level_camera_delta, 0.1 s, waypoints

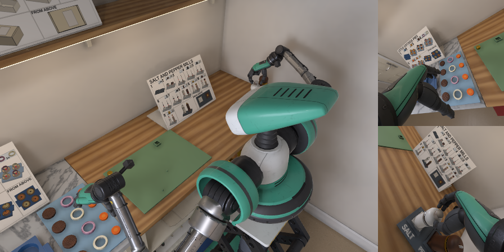R 392 849 1378, 1 100 0, -97 1 26, 34, tips 15 22 124, 24 71 125, 6 71 125, -10 40 66, -22 39 59. L -296 798 521, 0 100 0, 88 0 -47, 96, tips 15 12 123, 21 -106 124, 4 -106 125, -13 -107 122, -28 -104 102. Base. Camera 1037, 0 65 76, 100 0 0

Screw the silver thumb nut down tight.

R500500499499459500500t499500500i500499500m500499500r500501499l500500499 L500500501500500499500 B500499500
